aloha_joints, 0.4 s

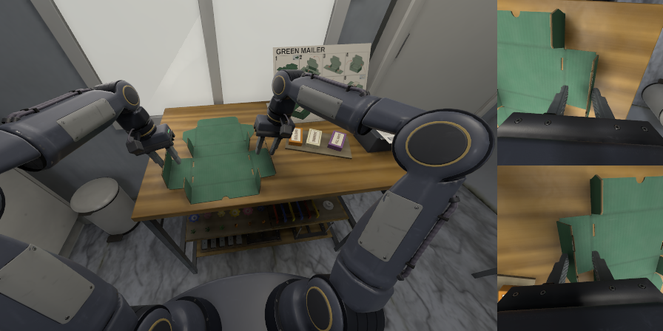R joints 2 26 25 79 -18 81 22, 488 -128 65, -1 22 -98, -3 98 22, 40. L joints -7 20 2 82 -8 79 12, 478 181 64, 1 -22 -98, -3 98 -22, 41. Torso joints 274. Base. Camera 50 -11 486, 66 -9 -74, -14 -99 0
[-0.125, 0.345, 0.029, 1.438, -0.141, 1.373, 0.213, 0.37, 0.035, 0.453, 0.430, 1.383, -0.308, 1.407, 0.390, 0.37, 0.274, 0.000, 0.000, 0.000]

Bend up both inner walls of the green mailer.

[-0.091, 0.331, -0.016, 1.454, -0.242, 1.375, 0.157, 0.37, 0.076, 0.425, 0.381, 1.411, -0.386, 1.415, 0.322, 0.37, 0.274, 0.000, 0.000, 0.000]
